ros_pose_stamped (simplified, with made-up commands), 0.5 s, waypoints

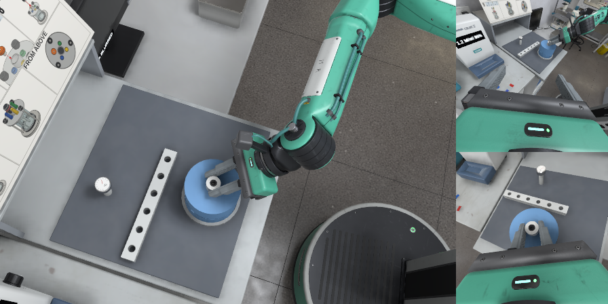R 647 13 111, 67 30 -68, 41 -91 0, 27. L 560 427 268, 43 -80 -43, -88 -47 0, 110. Camera 629 253 909, 1 -36 -93, -97 -21 7
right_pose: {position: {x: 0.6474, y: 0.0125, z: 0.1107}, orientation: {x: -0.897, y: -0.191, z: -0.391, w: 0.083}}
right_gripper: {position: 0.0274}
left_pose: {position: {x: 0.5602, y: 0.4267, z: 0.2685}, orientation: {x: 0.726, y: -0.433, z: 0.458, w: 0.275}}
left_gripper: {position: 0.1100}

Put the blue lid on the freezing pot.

right_pose: {position: {x: 0.6476, y: 0.0121, z: 0.1088}, orientation: {x: -0.897, y: -0.191, z: -0.391, w: 0.083}}
right_gripper: {position: 0.0404}
left_pose: {position: {x: 0.5601, y: 0.4269, z: 0.2684}, orientation: {x: 0.726, y: -0.434, z: 0.458, w: 0.275}}
